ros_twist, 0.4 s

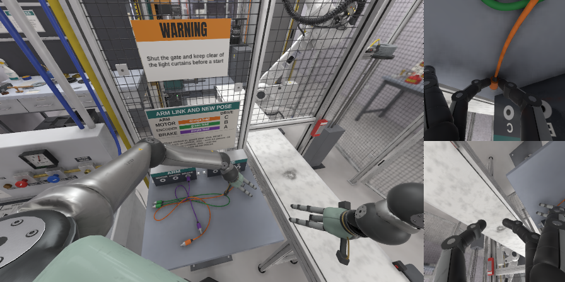R 451 -250 1085, 34 0 -94, 0 100 0, 29, tips 0 -24 145, 23 98 133, 0 22 147, -23 98 133. L 641 75 880, 44 -13 -89, 28 96 1, 10, tips 0 15 145, 23 -100 131, 0 -13 146, -23 -100 131. Base. Head 21 42. Camera 134 29 1640, 69 27 -67, 37 -93 0

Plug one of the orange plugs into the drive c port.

right_twist: {linear: {x: 0.000, y: 0.000, z: 0.000}, angular: {x: 0.00, y: 0.00, z: 0.00}}
right_gripper: {position: 0.028}
right_thumb: {thumb_x: 0.000, thumb_y: 0.000, thumb_z: 0.000}
right_index: {index_x: 0.000, index_y: 0.000, index_z: 0.000}
right_middle: {middle_x: 0.000, middle_y: 0.000, middle_z: 0.000}
right_ring: {ring_x: 0.000, ring_y: 0.000, ring_z: 0.000}
left_twist: {linear: {x: 0.001, y: 0.000, z: 0.083}, angular: {x: 0.00, y: 0.00, z: 0.00}}
left_gripper: {position: 0.000}
left_thumb: {thumb_x: 0.000, thumb_y: -0.014, thumb_z: -0.009}
left_index: {index_x: 0.000, index_y: 0.019, index_z: 0.014}
left_middle: {middle_x: 0.000, middle_y: 0.017, middle_z: -0.014}
left_ring: {ring_x: 0.000, ring_y: 0.018, ring_z: 0.013}
cmd_vel: {linear: {x: 0.000, y: 0.000}, angular: {z: 0.000}}
head: {pan: 0.00, tilt: 0.00}
